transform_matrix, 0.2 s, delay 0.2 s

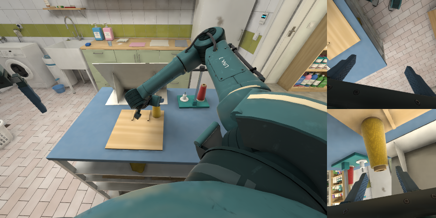R 482 -380 130, 33 -75 -57, 91 41 0, 62. L 459 69 318, 0 0 -100, 0 100 0, 110. Base. Head -44 42. Camera 89 -58 510, 54 -52 -67, -69 -72 0
right matrix: -0.235 0.913 0.334 0.482 0.519 0.408 -0.751 -0.380 -0.822 -0.003 -0.569 0.130; gripper: 0.062
left matrix: -1.000 -0.001 0.000 0.459 -0.001 1.000 0.000 0.069 0.000 0.000 -1.000 0.318; gripper: 0.110
base: 0.000 0.000 0.000
head: -0.766 0.731

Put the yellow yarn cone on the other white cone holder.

right matrix: -0.236 0.911 0.338 0.482 0.514 0.412 -0.752 -0.379 -0.825 -0.004 -0.566 0.095
left matrix: -1.000 -0.001 0.000 0.460 -0.001 1.000 0.000 0.069 0.000 0.000 -1.000 0.318
